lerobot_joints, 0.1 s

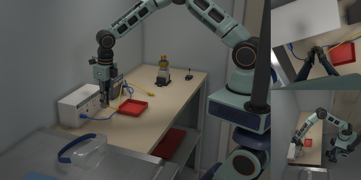R joints -9 49 41 89 -39 53 46, 491 337 76, 6 3 -100, 30 -95 -1, 11. Torso joints 357. Base. Camera -446 1107 652, 64 -66 -40, -72 -69 -2
{"j1.pos": -9.5, "j2.pos": 49.0, "j3.pos": 40.9, "j4.pos": 89.1, "j5.pos": -39.5, "j6.pos": 52.9, "j7.pos": 45.9, "grip.pos": 8, "t1.pos": 357.4, "forward.pos": 0.0, "left.pos": 0.0, "turn_left.pos": 0.0}

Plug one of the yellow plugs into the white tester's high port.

{"j1.pos": -9.7, "j2.pos": 51.5, "j3.pos": 41.4, "j4.pos": 86.0, "j5.pos": -40.4, "j6.pos": 53.9, "j7.pos": 44.6, "grip.pos": 0, "t1.pos": 356.6, "forward.pos": 0.0, "left.pos": 0.0, "turn_left.pos": 0.0}
